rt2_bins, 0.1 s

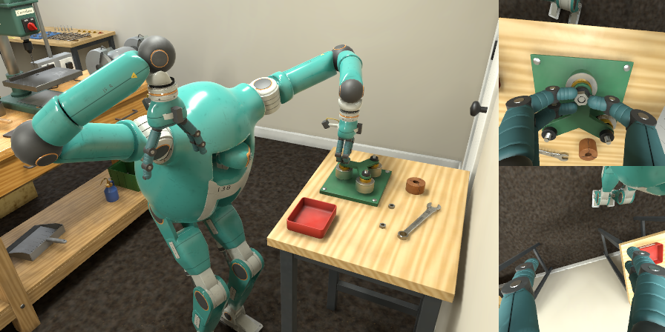R 280 -299 1161, 0 0 -100, 0 100 0, 126, tips 0 -75 146, 12 74 147, -12 74 147. L 379 287 934, -1 0 -100, -28 96 1, 13, tips 0 16 130, 12 -14 131, -12 -13 131. Base. Camera 957 -749 1591, -61 62 -50, 73 68 -5

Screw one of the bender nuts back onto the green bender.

0 128 128 128 128 128 128 0 128 128 128 128 128 128 128 128 128 128 128 128 128 128 128 235 128 128 128 128 129 128 128 129 128 128 128 128
